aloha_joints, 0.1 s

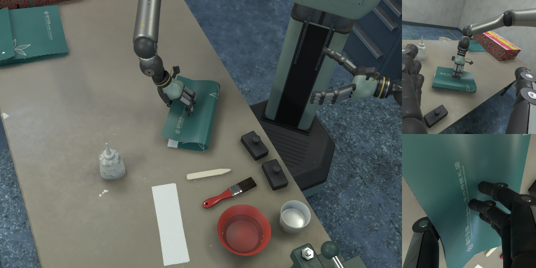R joints 52 70 -87 89 -53 18 7, 396 -357 46, -8 50 -87, -13 86 50, 1, tips 0 -12 145, 23 21 147, 0 7 143, -23 22 147. L joints 8 48 -7 131 -52 26 161, 397 53 422, 6 -100 -7, -96 -7 26, 126, tips 0 76 145, 23 -74 147, 0 -74 147, -23 -74 147. Torso joints 800. Camera 1350 3 1425, -53 -16 -83, -36 93 5
[0.139, 0.840, -0.126, 2.285, -0.909, 0.447, 2.811, 1.00, 0.000, 0.076, 0.145, 0.023, -0.074, 0.147, 0.000, -0.074, 0.147, -0.023, -0.074, 0.147, 0.900, 1.220, -1.517, 1.555, -0.922, 0.314, 0.119, 0.01, 0.000, -0.012, 0.145, 0.023, 0.021, 0.147, 0.000, 0.007, 0.143, -0.023, 0.022, 0.147, 0.800]

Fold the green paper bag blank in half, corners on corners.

[0.139, 0.839, -0.126, 2.284, -0.909, 0.447, 2.811, 1.00, 0.000, 0.076, 0.145, 0.023, -0.074, 0.147, 0.000, -0.074, 0.147, -0.023, -0.074, 0.147, 0.890, 1.200, -1.519, 1.565, -0.908, 0.271, 0.134, 0.00, 0.000, -0.004, 0.142, 0.023, 0.021, 0.147, 0.000, -0.003, 0.139, -0.023, 0.021, 0.147, 0.800]
